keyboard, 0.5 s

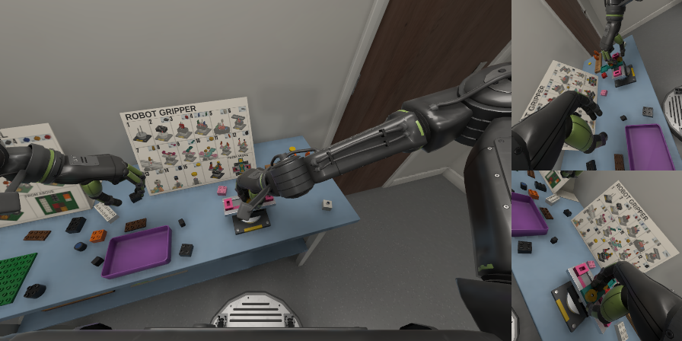R -14 451 279, 1 100 2, -69 -1 73, 30, tips 15 24 124, 24 69 125, 6 68 125, -10 40 63, -22 39 56. L -304 365 238, 0 100 1, -77 0 -64, 31, tips 15 -24 124, 24 -70 126, 6 -70 125, -10 -40 66, -21 -39 59. Base. Head 0 49. Camera 1403, 0 75 66, 100 0 0

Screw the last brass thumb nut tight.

R> f2 s1 q29 l1 ring 0 0 3 little 0 0 2 L> a1
